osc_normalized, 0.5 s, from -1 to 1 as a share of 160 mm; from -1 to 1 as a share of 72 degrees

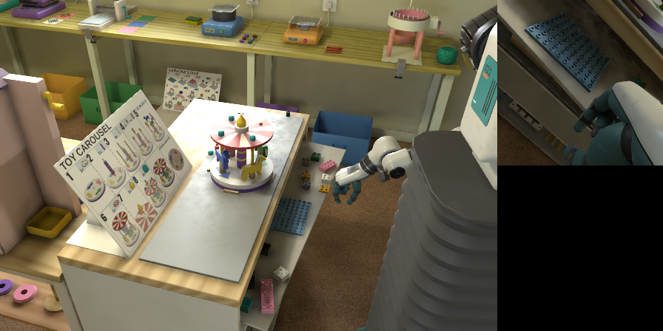R 223 -355 726, 1 1 -100, 100 -5 1, 9, tips 15 30 124, 15 64 126, 6 44 74, -10 40 66, -22 39 59. Base. Camera 451 768 1652, 6 -81 -58, -100 -8 0

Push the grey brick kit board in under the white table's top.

[-0.003, 0.002, -0.276, 0.000, 0.000, 0.000, 0.81, 0.000, 0.000, 0.000, 0.000, 0.000, 0.000, 0.000, 0.000, 0.000, 0.000, 0.000, 0.000, 0.000, 0.000, 0.000, 0.000, 0.000, 0.000]
